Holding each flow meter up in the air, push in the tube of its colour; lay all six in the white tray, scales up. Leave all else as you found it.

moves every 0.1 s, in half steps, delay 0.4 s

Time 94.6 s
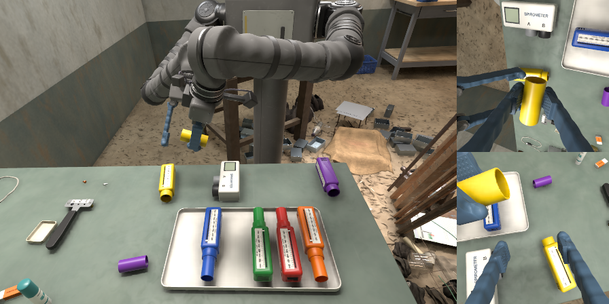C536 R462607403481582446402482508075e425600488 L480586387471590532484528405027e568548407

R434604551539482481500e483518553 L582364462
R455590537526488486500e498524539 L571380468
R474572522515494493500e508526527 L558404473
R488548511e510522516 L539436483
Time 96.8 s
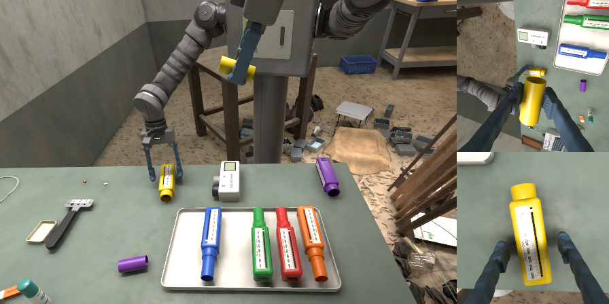C536 R443647415502598480401500487075e423610505 L505545375472590532483529406027e575518411

R500500500500500500460
R500500500500500500460
R500500500500500500460
R500500500500500500464
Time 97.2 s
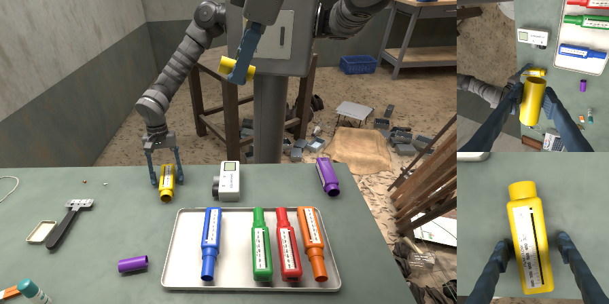C536 R443650415502598480401500487075e425613506 L505545375472590532483529406027e575518411

hold
hold
hold
hold
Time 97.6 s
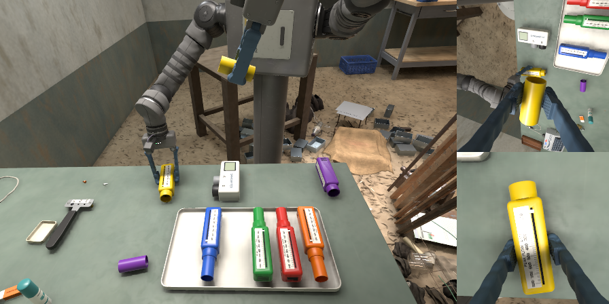C536 R443650415502598480401500487044e425613506 L505545375472590532483529406027e575518411

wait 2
R500486500 L493514495497504503500
R500468500 L482532492491512504500
R500436500 L466564485483524508500
R500408498e467452472 L448594479474536514500
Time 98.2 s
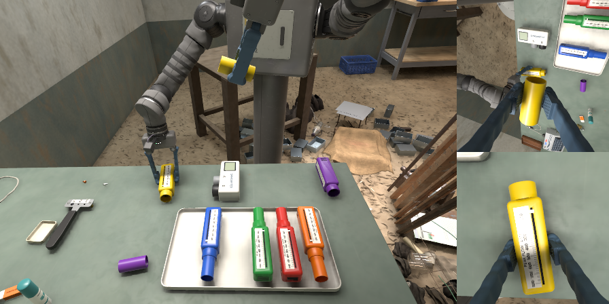C536 R443650415502598480401500487043e425613506 L505545375472590532483529406027e575518411

R503388493500498498500e463438463 L434620471467546516500
R507382486500494498500e465430452 L425636467461552519500
R517394467499486496500e481436443 L420644464457556518500
R528412451497480497500e502450434 L418648463456558516500
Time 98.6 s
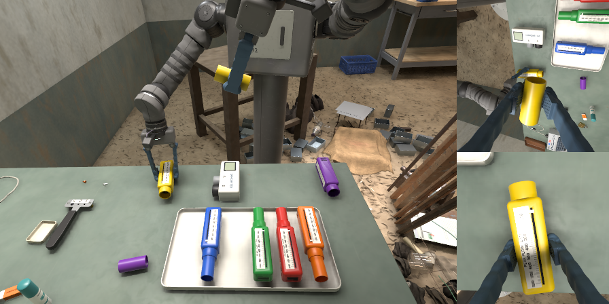C536 R443642415502598479401499487043e422609504 L501553373472592529473521406027e574522410

R540436432495472495500 L420648462454560514500
R544452421493468495500 L420650462456560512500
R541466425493470495500 L420650462453560510500
R533474437493476495500 L420648462455560508500
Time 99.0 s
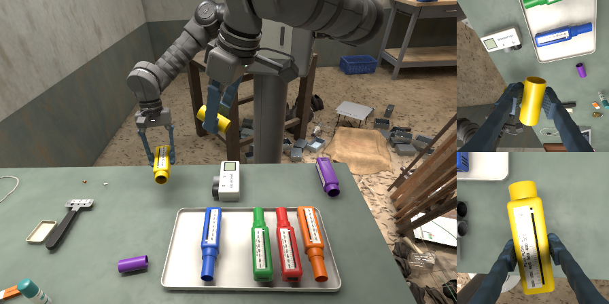C536 R444627412504598479401500483043e418601499 L491572368471594520449502414027e572532408

R520482461493484497500 L424638472458554505500
R512490479 L431620484462548504500
L444590504472534502500e471558517
L457560520480524502500
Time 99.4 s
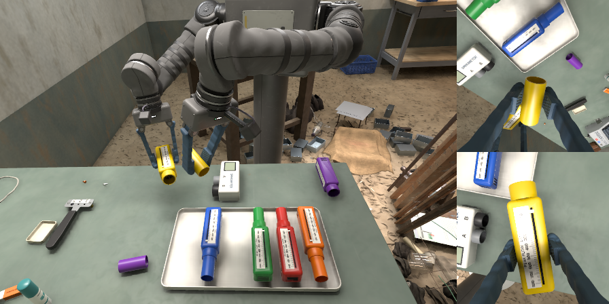C536 R451619400511597477406502466043e424596485 L477598362469595506422478441027e562547410

L470532523
L482514520
hold
hold
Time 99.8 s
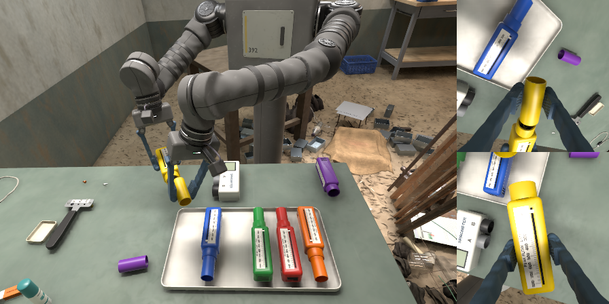C536 R453618397512596476407502463043e425596483 L468613361468595498413470462027e556554413

hold
hold
L500500502498500498500
L499500504496498499500
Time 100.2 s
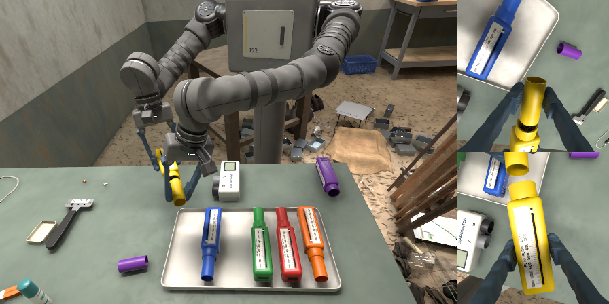C536 R453618397512596476407502463043e426596483 L465616364467594496411468466027e556558413

L499500506491498496500
L497500507487496495500
L498500509487496495500
L495500513487496495500
L495500515
L494502518493498497500
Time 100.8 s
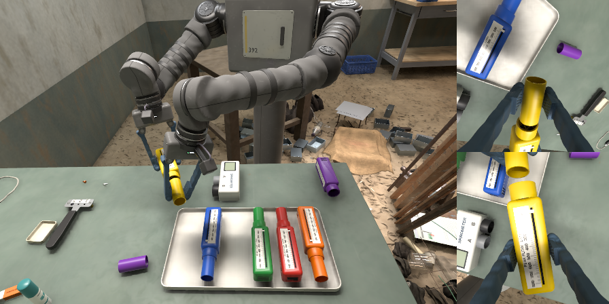C536 R453618397512596476407502463043e426596483 L465616364468595494411468467026e557558413

L495500513
L496500511
hold
hold
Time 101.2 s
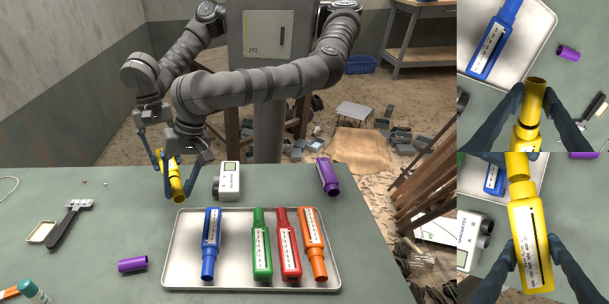C536 R453618397512596476407502463043e426596483 L464616366471595486411468467026e558559412

hold
L497500507
L496502509
L494502511
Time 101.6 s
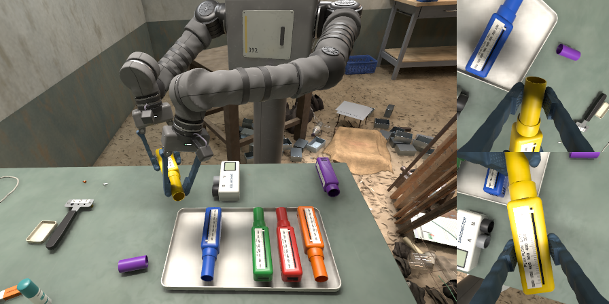C536 R453618397512596476407502462043e425596483 L464616368471595484411468467026e559559412

L495502513
hold
hold
hold
L499500504
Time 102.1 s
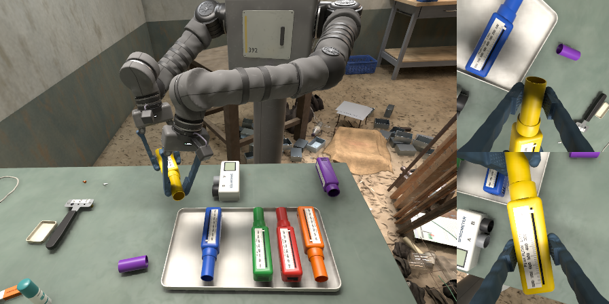C536 R452618397512596476407502462043e425596483 L464616368472595484411468467026e559559412

L502500498
L504498491
L505498485
hold
hold
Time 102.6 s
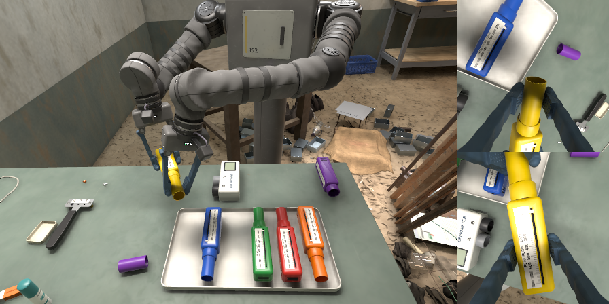C536 R453618397512596476407502462043e425596483 L464616368471595484411468467026e559559412

hold
hold
L500502498498500498500
hold
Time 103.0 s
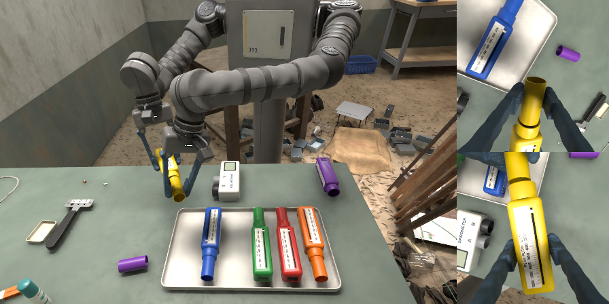C536 R453618397512596476407502463043e426596483 L464616366471595485411468467026e559559412

L498504500495498497500
L497504505
L496504509496498499500
L494502511
L496502511
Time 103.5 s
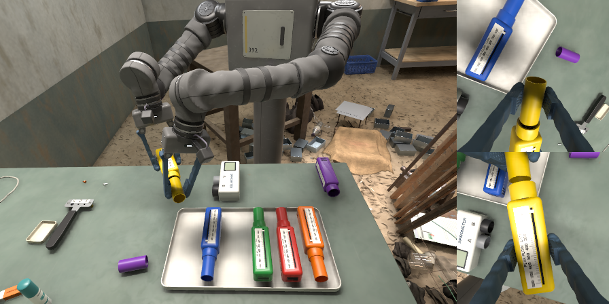C536 R453618397512596476407502463043e426596483 L464616366472595484411468467026e558558412

hold
hold
hold
hold
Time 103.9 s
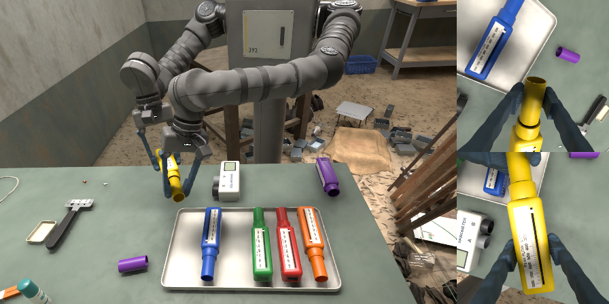C536 R453618397512596476407502463043e426596483 L464617367473594482411468467026e558559412

L497500507
L493502516
L491502523
L489502525
L488502527
L490502527
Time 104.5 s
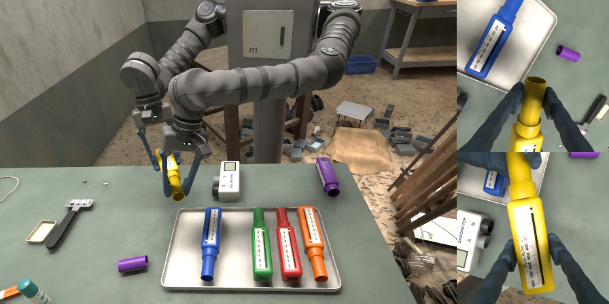C536 R453618397512596476407502463043e426596483 L463617368473594482411468467026e558559412

L490502527
L490502527
hold
L492502518
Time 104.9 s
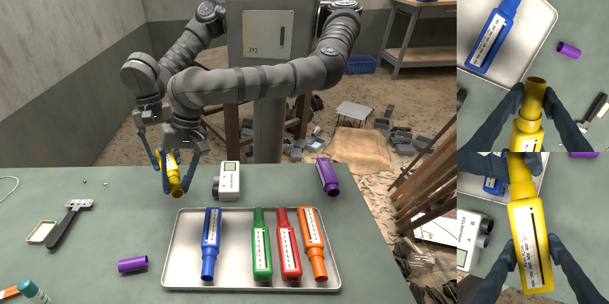C536 R452618397512596476407502462043e425596483 L462617371473594481411468467026e558559412

hold
hold
L496500509
L500500500
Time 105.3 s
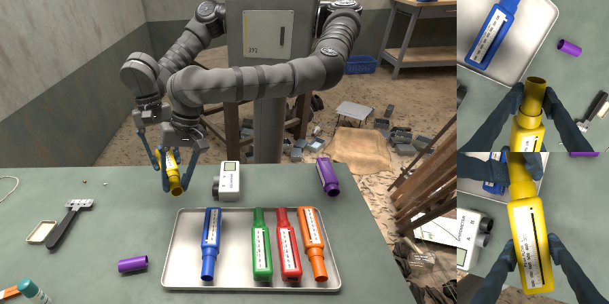C536 R452618398512596476407502462043e425596483 L462617372473594480412468466026e558559412

L503500493
L504500489
hold
hold
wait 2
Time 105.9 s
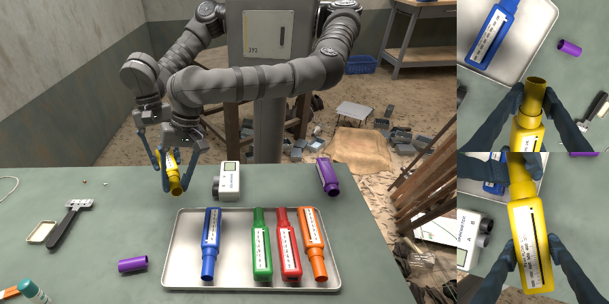C536 R452618397512596476407502463043e425596483 L462617372473594481411468466026e558559412

L503500495500500500521
hold
hold
hold
hold
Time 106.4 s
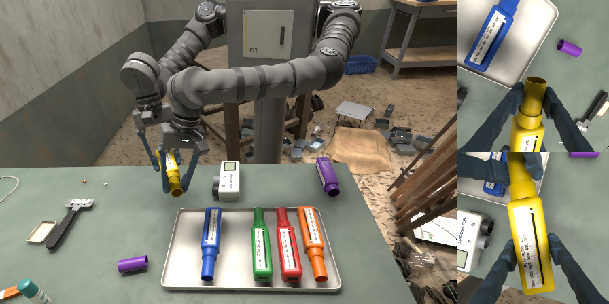C536 R453618397512596476407502463043e426596483 L462617371473594482411468467026e558559412

hold
L503496495
L508486490
R503500495500502500500 L523474474
R505502487500506500500 L541460454
R517506464502514502500e532498466 L565456432
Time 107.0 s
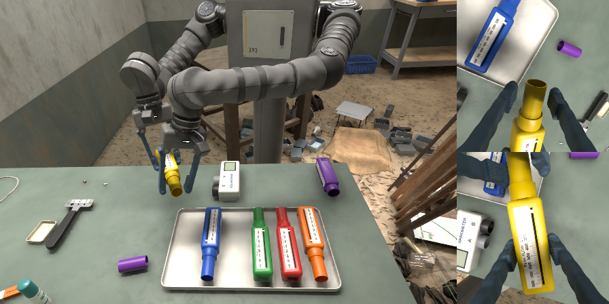C536 R453618397512596476407502463043e426596483 L462617371473594482411468467048e558559412

R528512432504524501500e557492442 L586458416
R544518400505534503500 L597470411
R554524373505544505500 L596482417
R558530364504548507500 L576490436
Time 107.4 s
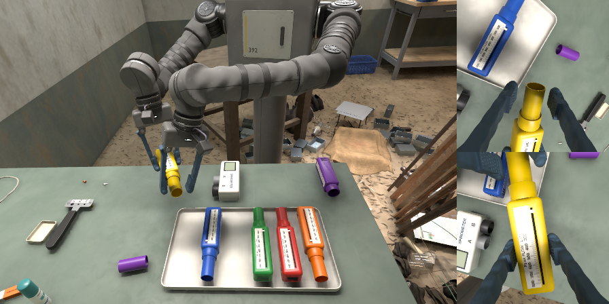C536 R453618396512596476407502464043e427596482 L466613366473594482411468467048e562556410

R558540371501546506500 L550494456
R547552396499538506500 L527498476
R531564428497526505500
R517562455497516503500
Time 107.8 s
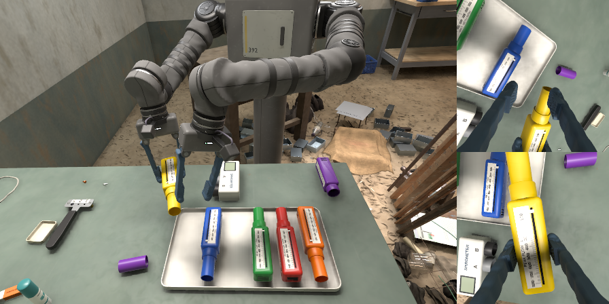C536 R459621381507597478402503482043e441591467 L480608353473594482411468467048e571554407

R507552478
R504534489
R502520498
hold
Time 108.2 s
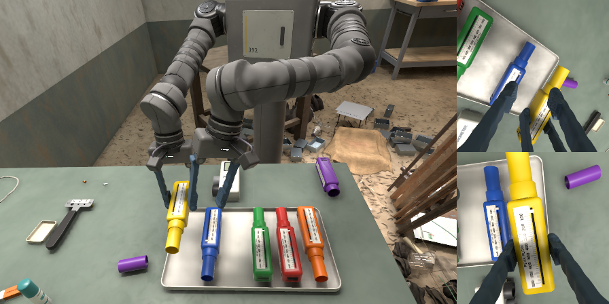C536 R466629365500598479400500501043e454586458 L485608349472594482411468467048e573553406

hold
hold
hold
R500508500
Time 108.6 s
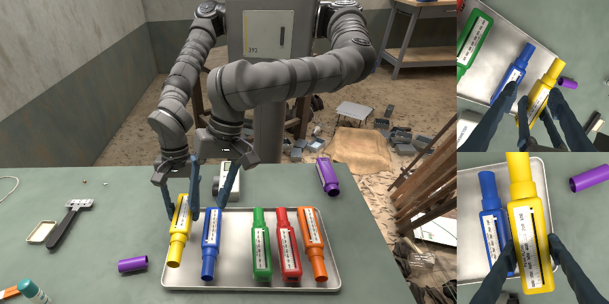C536 R467635363499598478400500504043e455588458 L485608349473594482411468467048e573553406

R500518500
R500538500
R500554498
R498562498
R498560498
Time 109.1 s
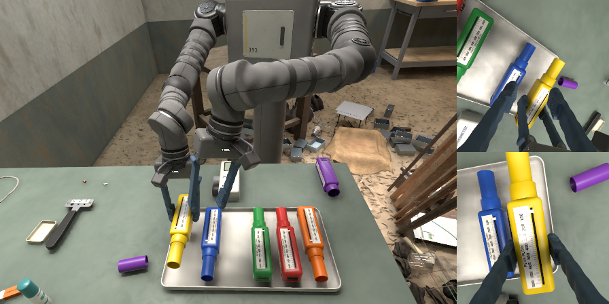C536 R467636363499598478400500504043e455588459 L485608349473594482411468467048e573553406

R500546500
R500532500
hold
R500508500500500502510
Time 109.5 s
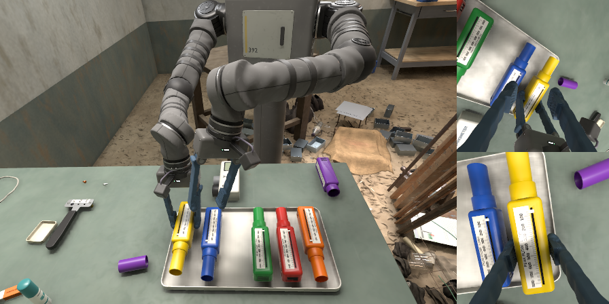C536 R467644363499598479400500504043e456590459 L485608349473594482411468467048e573553406

R500502500500500502508
hold
R498500500500500500500
hold
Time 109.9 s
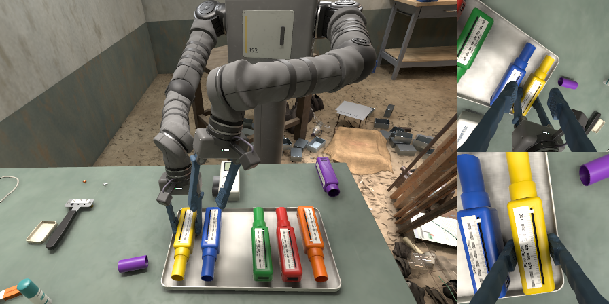C536 R467649363499598478400500504043e457591460 L485608349473594482411468467048e573553406

hold
hold
hold
hold
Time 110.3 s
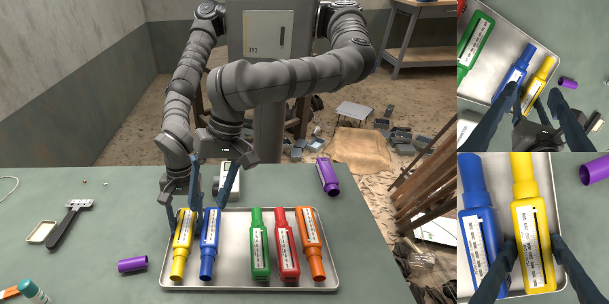C536 R466649363498598478400499504052e457591460 L485608349473594482411468467048e573553406

R500488500 L514502509502502498522
R500470500 L531506520503504495500
R500438500 L562512540505508493500
R500412498500500500540 L589518560508512490500
R494394493496498499540 L615522577512516487500
R485392487492498500540 L632524588513518487500e633512491
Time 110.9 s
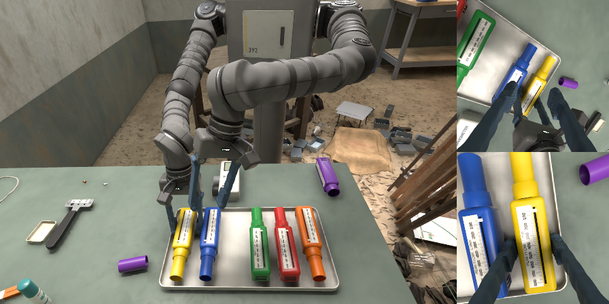C536 R467648363499598478400499504052e457591460 L486608349473595482411468467048e573553406

R465410471479494496540 L641528594515520484500e635512499
R447434454468490495540 L644530597517520484500
R427462438454484494525 L647528599519520484500
R412480427445482494500 L645528599519520486500
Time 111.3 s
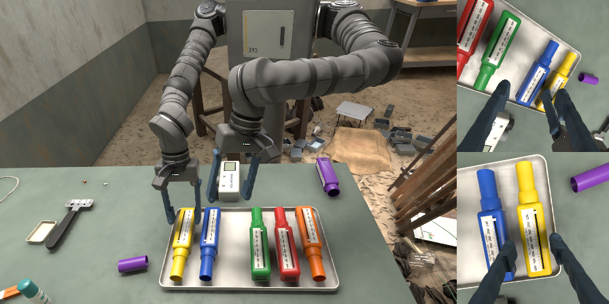C536 R466635362499597477400500503052e455589459 L499610358477596487408474472070e586554404

R404490425437482493500 L647528599519520486500
R400496428433482494500 L646528597519522486500
R402504438436484496500 L646528597519522486500
R411514448442486498500 L646528597519520486500
